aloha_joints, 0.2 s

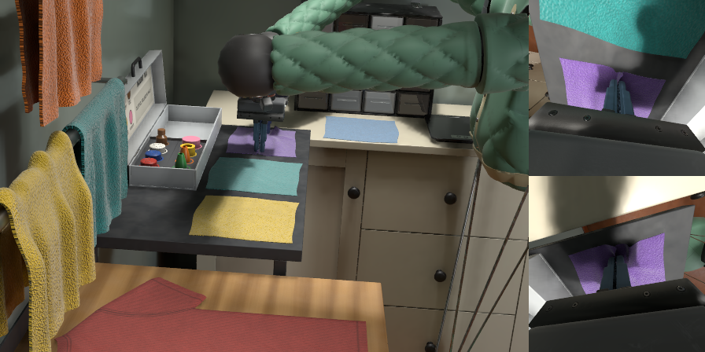R joints 99 67 -121 118 81 -68 -38, 636 -396 13, 0 0 -100, -100 1 0, 2. L joints 85 3 -103 94 83 -77 2, 637 -256 13, 0 0 -100, 100 -1 0, 2. Torso joints 680. Base. Camera 476 1702 708, 7 -93 -37, -100 -9 4
[1.476, 0.055, -1.792, 1.640, 1.445, -1.349, 0.029, 0.02, 1.726, 1.173, -2.111, 2.057, 1.422, -1.190, -0.667, 0.02, 0.680, 0.000, 0.000, 0.000]

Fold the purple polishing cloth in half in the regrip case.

[1.476, 0.055, -1.791, 1.641, 1.448, -1.351, 0.030, 0.03, 1.727, 1.174, -2.110, 2.057, 1.423, -1.194, -0.666, 0.03, 0.680, 0.000, 0.000, 0.000]
